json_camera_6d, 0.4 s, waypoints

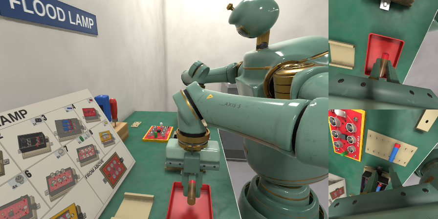R 124 44 808, -12 99 8, 92 8 38, 32. L 65 189 433, 3 96 29, 98 3 -18, 17. Base. Camera 1137, -3 -96 -27
{"right": {"position": [0.124, 0.044, 0.808], "rotation": [-0.365, -0.117, 0.924, 0.924, 0.078, 0.375], "gripper": 0.032}, "left": {"position": [0.065, 0.189, 0.433], "rotation": [0.181, -0.288, 0.940, 0.983, 0.026, -0.182], "gripper": 0.017}, "base": [0.000, 0.000, 0.000]}

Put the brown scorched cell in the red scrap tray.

{"right": {"position": [0.138, 0.044, 0.830], "rotation": [0.022, -0.226, 0.974, 1.000, 0.015, -0.019], "gripper": 0.032}, "left": {"position": [0.065, 0.189, 0.433], "rotation": [0.181, -0.288, 0.940, 0.983, 0.026, -0.182], "gripper": 0.000}, "base": [0.000, 0.000, 0.000]}
